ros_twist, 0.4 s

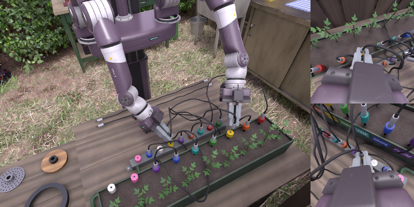R 535 -60 96, 53 43 -73, 64 -77 1, 11. L 631 159 162, 58 -35 -74, -51 -86 1, 11. Base. Camera 920 -247 706, -66 25 -70, 42 91 -6

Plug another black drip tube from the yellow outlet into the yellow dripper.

right_twist: {linear: {x: -0.026, y: -0.015, z: -0.019}, angular: {x: 0.00, y: 0.00, z: 0.00}}
right_gripper: {position: 0.000}
left_twist: {linear: {x: 0.001, y: -0.005, z: -0.018}, angular: {x: 0.00, y: 0.00, z: 0.00}}
left_gripper: {position: 0.000}
cmd_vel: {linear: {x: 0.000, y: 0.000}, angular: {z: 0.000}}
